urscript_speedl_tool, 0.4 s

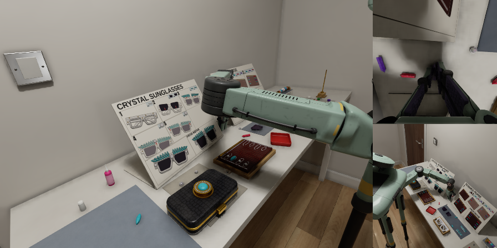R 143 384 849, -7 100 7, 71 10 -70, 10. Base. Camera 401, -4 39 92, 100 10 0

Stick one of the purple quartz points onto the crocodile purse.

speedl(in_tool([-0.002, 0.000, -0.038, 0.00, 0.00, 0.00]), a=5)
rq_move(238)
set_base([0.000, 0.000, 0.000])
